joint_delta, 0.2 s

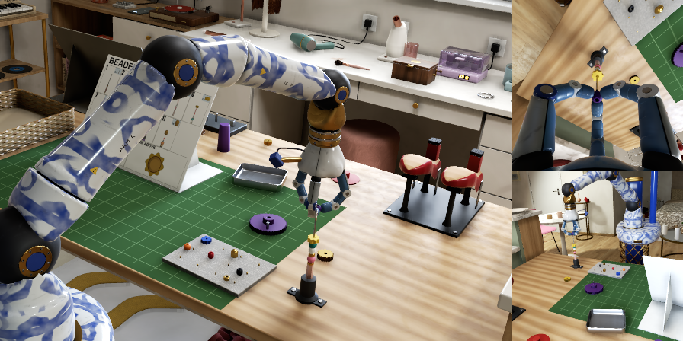R joints 30 42 -9 68 6 70 -39, 529 -328 202, 1 -1 -100, 100 1 1, 12, tips 0 -14 132, 11 6 132, -12 6 132. Torso joints 541. Camera -620 -546 815, 87 26 -42, 32 -95 7

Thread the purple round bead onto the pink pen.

R500504501510501486499488t500504498i494496496m505496496
